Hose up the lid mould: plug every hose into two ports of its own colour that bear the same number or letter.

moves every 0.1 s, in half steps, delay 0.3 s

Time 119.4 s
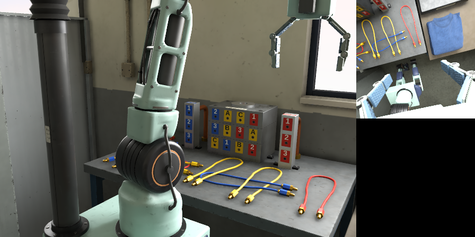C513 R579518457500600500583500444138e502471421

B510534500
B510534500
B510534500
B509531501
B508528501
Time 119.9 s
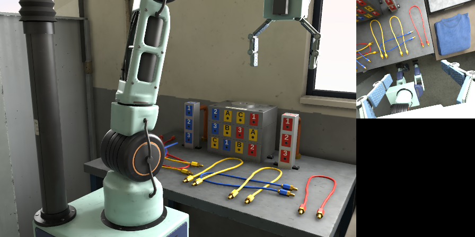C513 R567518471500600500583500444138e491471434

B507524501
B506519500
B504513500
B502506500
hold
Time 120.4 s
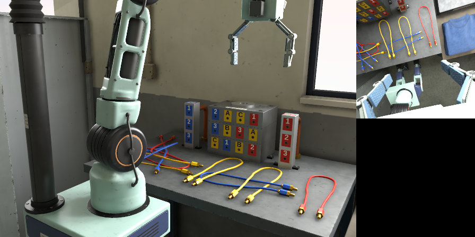C513 R557518484500600500583500444138e480471447

hold
hold
hold
hold
hold
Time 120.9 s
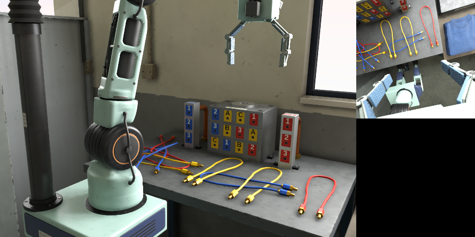C513 R556518486500600500583500444138e478471450

R500506500
R500518500e500518500
R500534500e500536500
R500546500e500544500
R500552500e497542497
R500546500e499542499
R500542500e500542500
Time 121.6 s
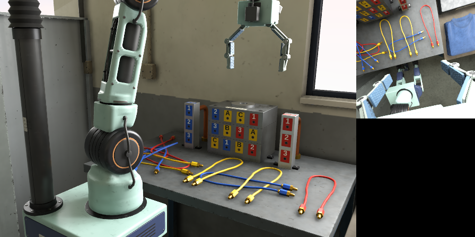C513 R556522486500600500583500444138e478475450

R500536500e501542501
R500528500e503542503
hold
hold
hold
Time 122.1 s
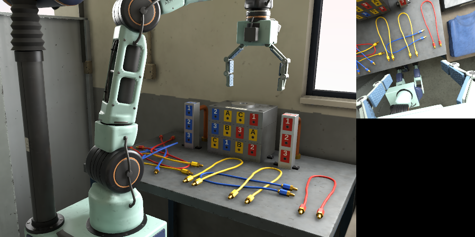C513 R556535486500600500583500444138e478487450

hold
hold
R501504499501508499460
R504508498504514498460
R507512498506520497460
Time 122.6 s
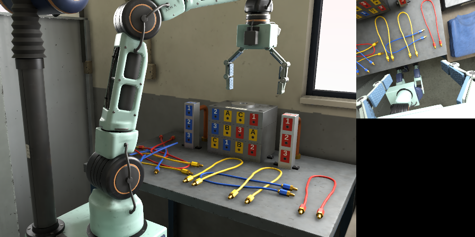C513 R556536486500600500583500444138e478490450

R508516497504526496460
R510518495504530496460
R513520495504534496460
R513522495504536496460
R513522495503536494464
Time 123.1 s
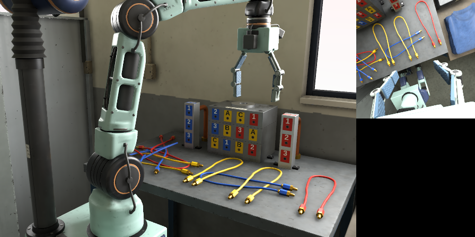C513 R557539486503600503574500432099e476489449

R515524495504538493500
R515526495503536494500
R515526492503536494500
R517528494503538494500
R517528494501538493500
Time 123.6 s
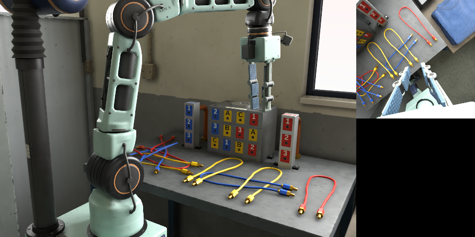C513 R560545484509600505546500411034e474489446

R517530494501536493500
R517530494501536493500
R518530492500538494500
R520530494500538494500
R517532494500538494500
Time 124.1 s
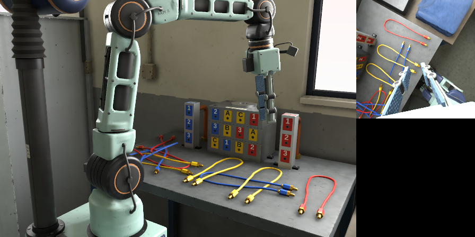C513 R565553482515599502513500401034e473489446

R517530491498536493500
R518532492498536493500
R518532492498538493500
R518532492497538494500
R518532492497538494500
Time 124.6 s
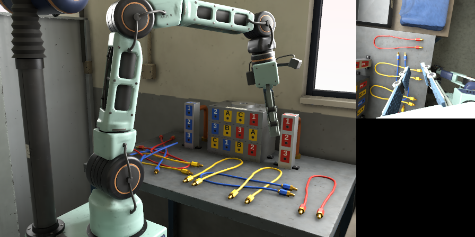C513 R570561480520598495477500403034e475489447

R518532492497538494500
R518532492497536494500
R518532492497536494500
R518532492497538494500
R518530492496536496500
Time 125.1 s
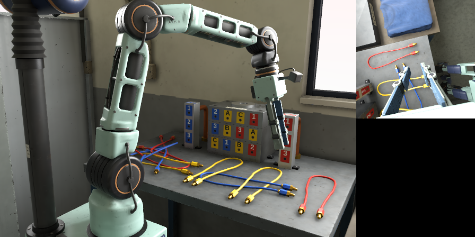C513 R575570478522596485444500417034e479490452

R518532492496536496500
R517532491496538496500
R517530491494538497500
R517530494494536497500
R517532494494536497500
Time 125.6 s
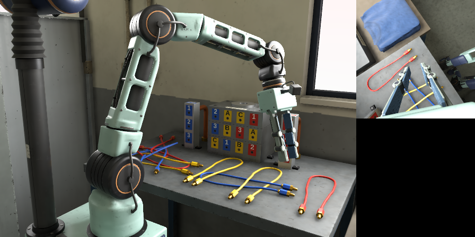C513 R580579476519595474419500441034e487493460

R514530494494536497500
R514530494494538497500
R515528492494538497500
R515528492494536500500
R514528494494536500500
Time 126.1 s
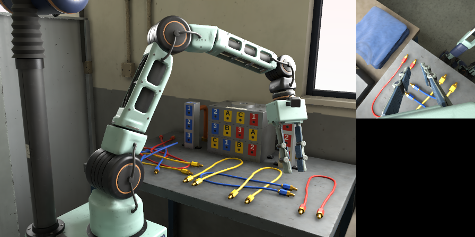C513 R584587474510593464404500473034e497499470

R514528494494538500500
R511524494494536500500
R511522494494536500500
R510522495494534500500
R508520497494530500500
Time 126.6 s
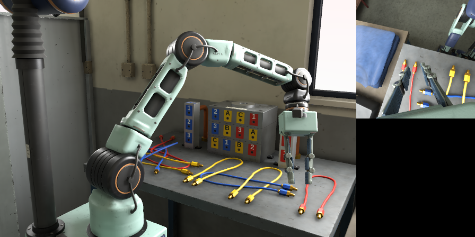C513 R588595472496590457400500509034e508509479

R508518497494528503500
R506516497494524503500
R504514498494518503500
hold
hold
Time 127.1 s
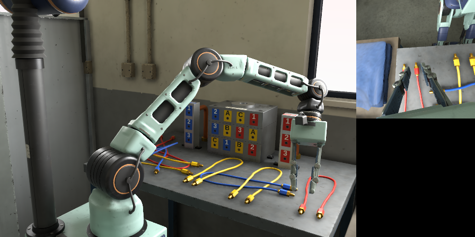C513 R590601471481588456408500539034e519520482

hold
hold
R503520503500502500500
R505540507500504500500
R505544507500504500500
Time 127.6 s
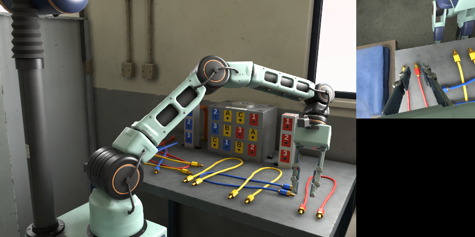C513 R591602471477586456411500546034e523524483

R505536507501504499500
R503528503
R501522501
R500510500
hold
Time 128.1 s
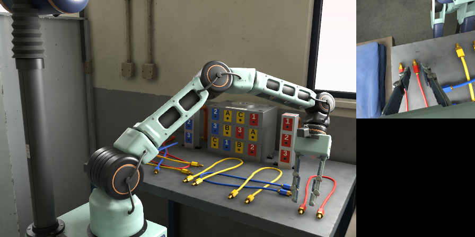C513 R592611472475587457413500549034e525528484

hold
R500500500500500500466
hold
hold
hold
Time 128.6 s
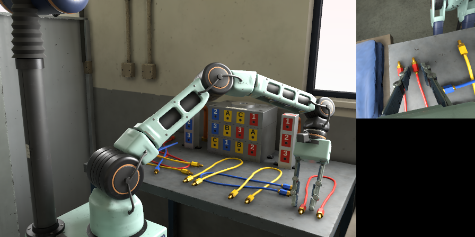C513 R592613472475587457413500549034e526529485

hold
hold
hold
hold
R500486503500492500500
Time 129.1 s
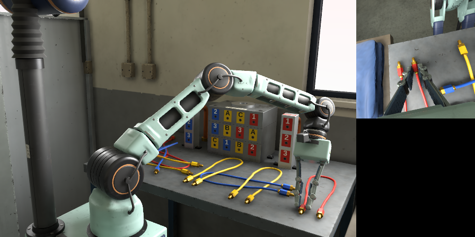C513 R592614472475587457413500549017e526529485

R502470507500484500500
R500458511499478499500
R501454514499472501500
R501450517499468501500
R501452520500466500500
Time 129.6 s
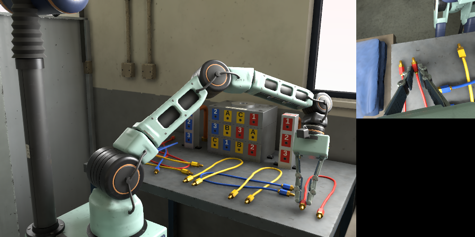C513 R592609473479587455409500542017e524527485

R501458520500464500500
R501464523500464500500
R501472525499462499500
R503476527499462499500
R503482530500462500500
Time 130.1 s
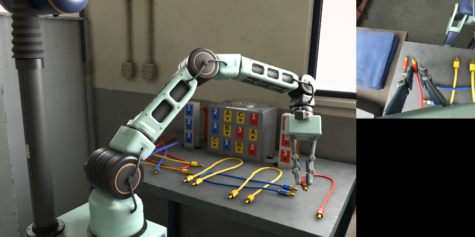C513 R592597478494587450401500512017e515519486

R503486530500464500500
R501488531500462500500
R501492531500462500500
R501494531500464500500
R503496532500464500500
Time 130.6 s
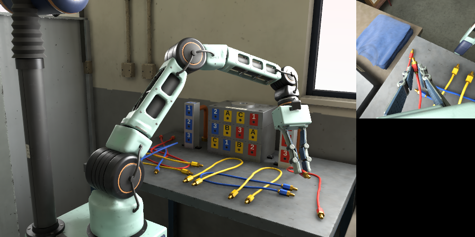C513 R593592486512586451403500476017e506512485

R501498534500462500500
R501500534500462500500
R501502534500464500500
R501504534500464500500
R501504534500462500500
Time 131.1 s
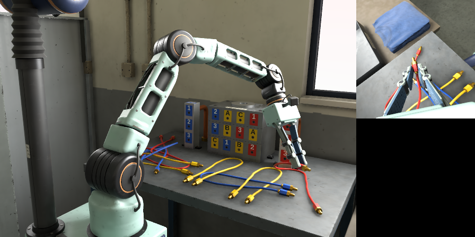C513 R593590495529586458417500444017e499507483

R501504534501462499500
R502506537501462499500
R502506537500462500500
R501508534500462500500
R501508534500462500500
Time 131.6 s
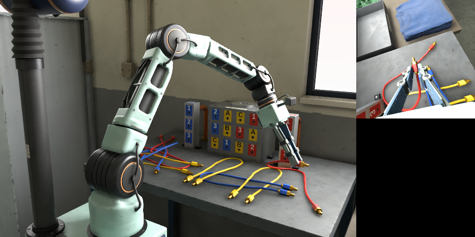C513 R594592504542586470442500418017e494503480

R501508534500462500500
R501508534500464500500
R501508534500464500500
R500510535501462501500
R501510534503462500500
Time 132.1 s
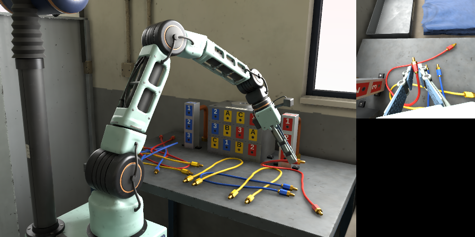C513 R594594514550585486475499403017e492500476

R501510531501462499500
R501510531500462500500
R500512533500462500500
R500512530500462500500
R500512530500462500500
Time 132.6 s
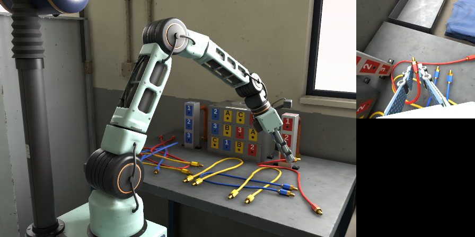C513 R594597523552585505510500401017e493499472

R500514527500462500500
R501514525501462499500
R500514524501462501500
R498514523501462501500
R499514521500462500500e544514464
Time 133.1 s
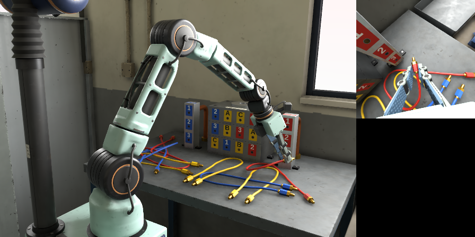C513 R594600531547585522544499410017e499499468

R499512518500464500500
R501512514500468500500
R501512514500470500500
R499510513500474500500
R499506510500480500500
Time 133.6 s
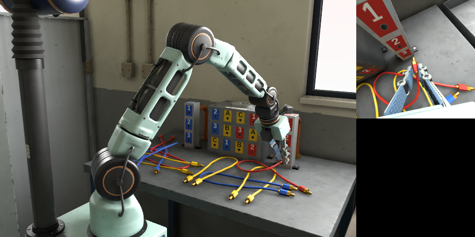C513 R594604537536585537572500430017e509502460

R503502511501490499500
R508500512
R506500508
hold
hold
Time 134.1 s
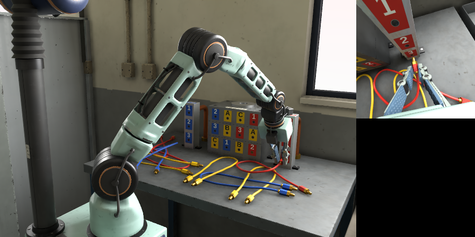C513 R595605540530585543583499444017e516506455

R500500500
hold
R500500503
R500502506
R503502508
R508500512
R509500514
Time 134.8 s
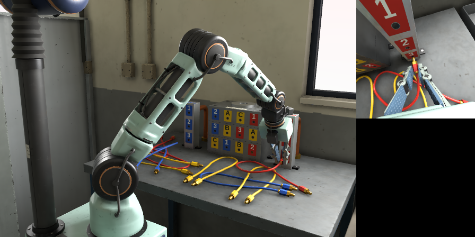C513 R595605541530585543583499444017e517507456

R511500515
hold
hold
hold
R511500515
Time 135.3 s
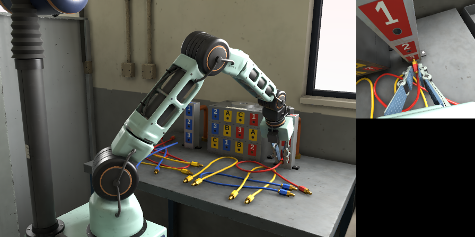C513 R597606543530585543583500444017e518508458

R517500523
R521500530503500500500
R524500536
R524500536
R526502540
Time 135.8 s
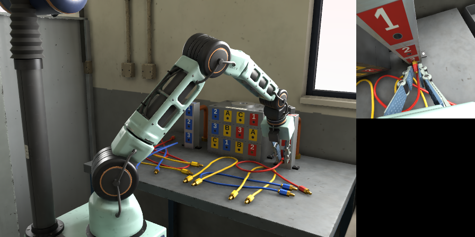C513 R598606544528586542583500444017e519510459

hold
R524502536
R511500518
R500500503
R496500496
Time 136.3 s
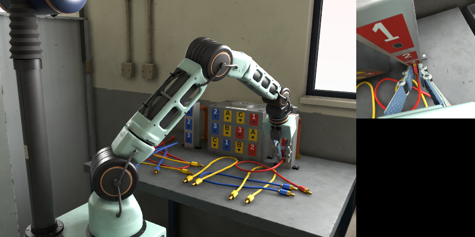C513 R599606546527587541583501444017e521512462

R491500492
hold
hold
R499498499500500500500
hold
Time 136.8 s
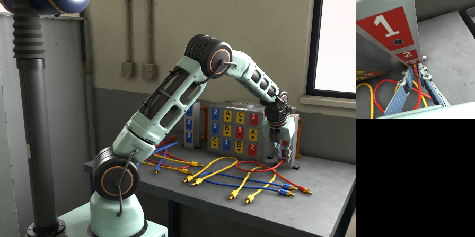C513 R599606546530585544582500443017e520510459

hold
hold
R500498500
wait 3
R499500499500500500513
hold
hold
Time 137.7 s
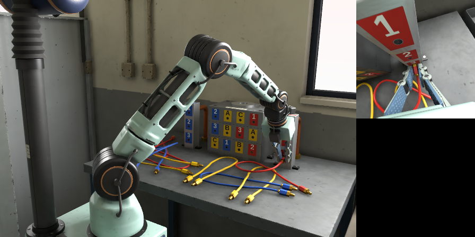C513 R599606546530585544582500443017e520510460

hold
R500500500
R498488496500504500500
R494470489499512501500
R488458486499520501500
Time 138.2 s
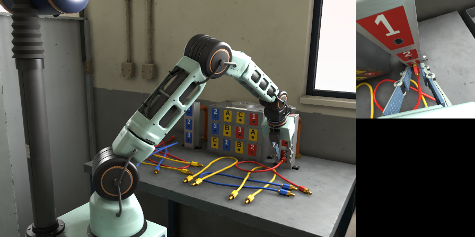C513 R599606546530585544582500443030e520510460

R484458491499526501504
R483464492499530501500
R480466492500534500500
R476468491500536500500
R473468491499536499500
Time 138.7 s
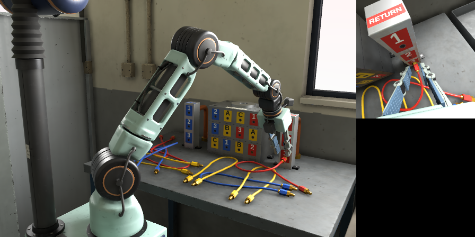C513 R596597544536585538572500431033e512505461

R470472491499538501500
R467476491499538501500
R466478490500538500500
R466480490500538500500
R466480490499538501500
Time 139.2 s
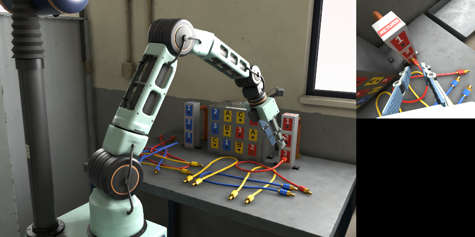C513 R589589541546585524545500411034e497499467

R463482490499538501500
R461484492500538500500
R461486492500538500500
R461488492500538500500
R461490489499538501500
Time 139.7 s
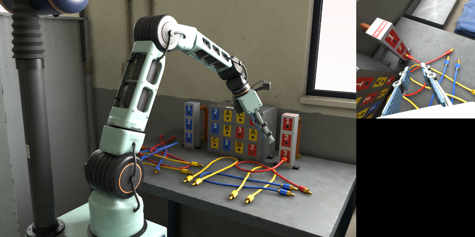C513 R579583539551586506511500401034e488497471

R460492490499538501500
R460494490500538500500
R458498489500538500500
R460498490499538501500
R461500492499538501500
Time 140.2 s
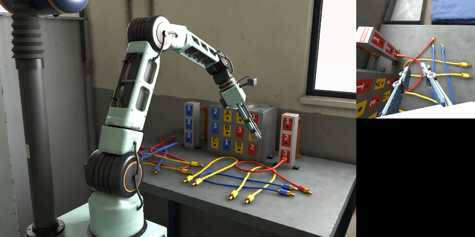C513 R568580536550586487475500403034e483497475

R460500490500538500500
R458502489500536500500
R458504489499538501500
R460506490499538501500
R460508490500538500500
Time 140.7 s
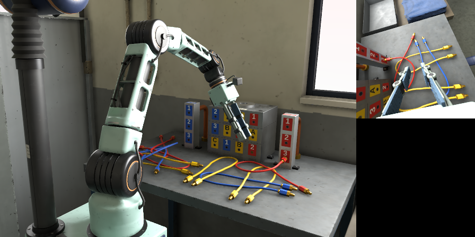C513 R557580533542586471443500418034e481499480

R457508490501538501500
R460512490501536501500
R460514490499536501500
R460514490499538501500
R460516490500538500500
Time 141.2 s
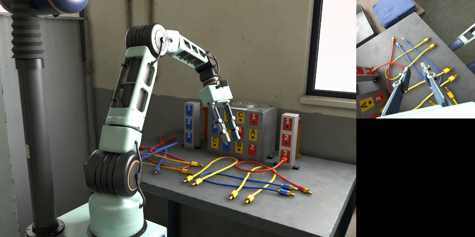C513 R546582530529586458417500444034e481502485

R460516490500538500500
R460516490501538501500
R461520492501538501500
R461522492500538500500
R461522492499538501500
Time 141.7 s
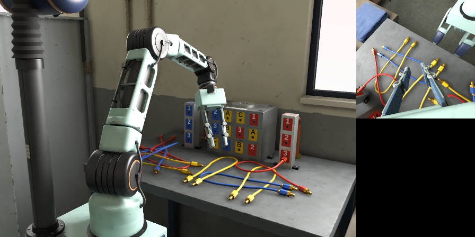C513 R535586528513586451403501476034e481504489

R463522490500536500500
R466522490500536500500
R466522493501538501500
R469522493501538501500
R471522493500536500500
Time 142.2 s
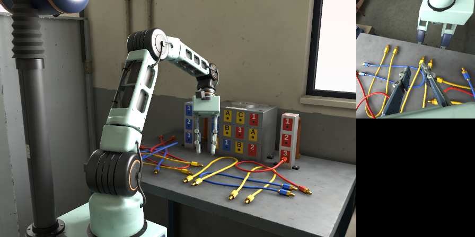C513 R524592525495586450401501511034e481505490

R472522496500536500500
R474522495500534500500
R479520494501532501500
R481520497501526501500e483502509
R486520498500520500500e473508521
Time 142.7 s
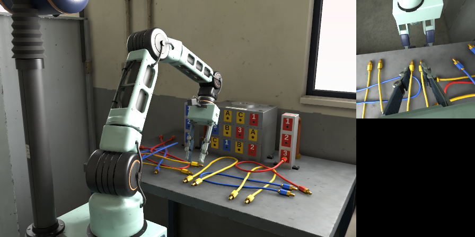C513 R516598524478586455411501545034e481505490

R492512500500512500500e479508516
R499504499500506500500
hold
hold
R502520504500496500500
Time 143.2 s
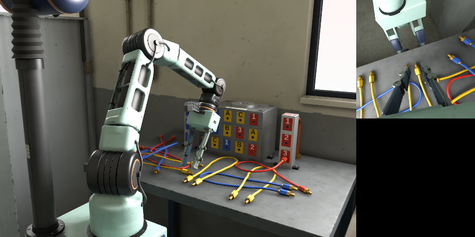C513 R512602523469587460421500561034e477506493

R503540506500494500500e495518526
R503546506500494500500e490522532
R503538506500494500500e493518526
R503526503e499512516
R501518501
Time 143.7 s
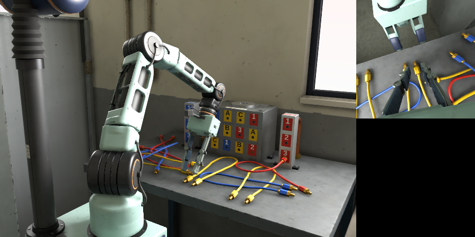C513 R513608523470586459420500559034e477508495

R500510500
hold
hold
R500500500500500500466
hold
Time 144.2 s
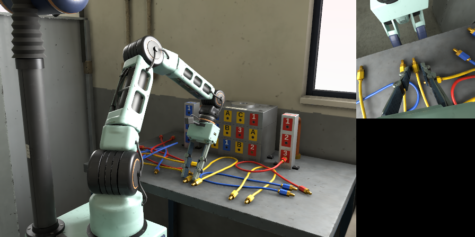C513 R513614524471586459418500558034e476511500

hold
hold
hold
hold
hold
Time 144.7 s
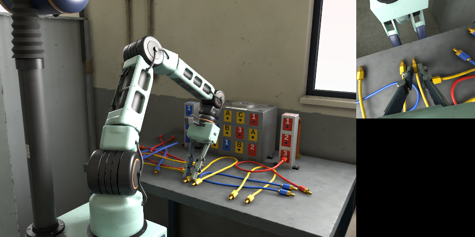C513 R513614524471586459418500558017e476511500

hold
R503486500500490500500
R506470503500480500500
R507460507501472499500
R509454508500468500500
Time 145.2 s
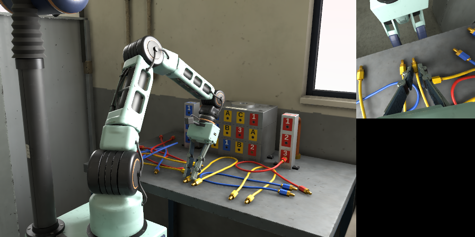C513 R513613524471586458418500557017e476511500

R510450509500464500500
R513454512500462500500
R515458514500462500500
R518464513500462500500
R516472515500462500500
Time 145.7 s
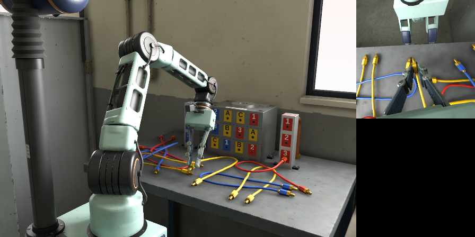C513 R516602526485587453405500531017e474508497

R518478516500464500500
R519482518500464500500
R519486518500464500500
R519488518500462500500
R519492518500462500500
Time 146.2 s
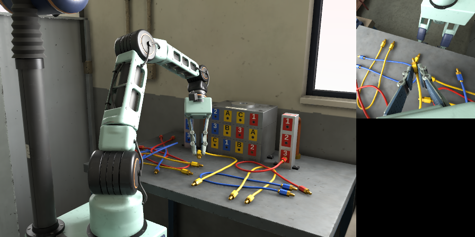C513 R520593530502587450400500496017e471506495

R521494519501462499500
R521498519501462499500
R522500520500462500500
R522500520500462500500
R521500522500462500500
